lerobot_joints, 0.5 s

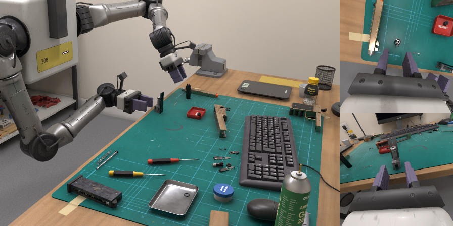R joints 10 -7 -68 104 -77 -77 65, 394 112 20, 100 -9 0, -9 -100 1, 40. L joints 107 66 -119 133 56 -65 76, 459 294 83, 50 0 -86, 0 -100 0, 36. Torso joints 332. Base. Camera 919 -1139 554, -30 87 -38, 94 34 5
{"right_j1.pos": 10.0, "right_j2.pos": -6.6, "right_j3.pos": -67.5, "right_j4.pos": 104.3, "right_j5.pos": -76.7, "right_j6.pos": -77.2, "right_j7.pos": 65.0, "right_grip.pos": 42, "left_j1.pos": 107.2, "left_j2.pos": 66.3, "left_j3.pos": -119.0, "left_j4.pos": 132.8, "left_j5.pos": 55.7, "left_j6.pos": -65.3, "left_j7.pos": 75.9, "left_grip.pos": 39, "t1.pos": 331.8, "forward.pos": 0.0, "left.pos": 0.0, "turn_left.pos": 0.0}

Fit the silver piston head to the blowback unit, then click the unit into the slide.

{"right_j1.pos": 12.5, "right_j2.pos": -6.8, "right_j3.pos": -64.7, "right_j4.pos": 102.1, "right_j5.pos": -74.1, "right_j6.pos": -74.5, "right_j7.pos": 65.9, "right_grip.pos": 10, "left_j1.pos": 102.3, "left_j2.pos": 63.2, "left_j3.pos": -119.6, "left_j4.pos": 127.4, "left_j5.pos": 52.4, "left_j6.pos": -61.6, "left_j7.pos": 76.1, "left_grip.pos": 39, "t1.pos": 331.8, "forward.pos": 0.0, "left.pos": 0.0, "turn_left.pos": 0.0}
